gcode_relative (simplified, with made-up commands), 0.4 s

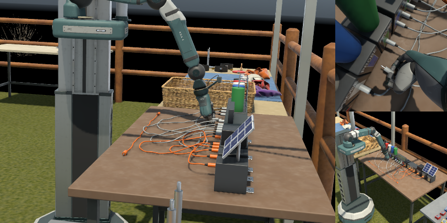R 111 612 16, -53 45 -72, 76 -13 -64, 0, tips 18 39 105, 19 59 107, 6 45 63. Base. Camera 2230 357 498, -98 2 -21, 1 100 4

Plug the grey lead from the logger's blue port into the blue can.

G91 G1 X0.8 Y2.4 Z1.2 A-0.9 B-0.1 C1.0 S0.0
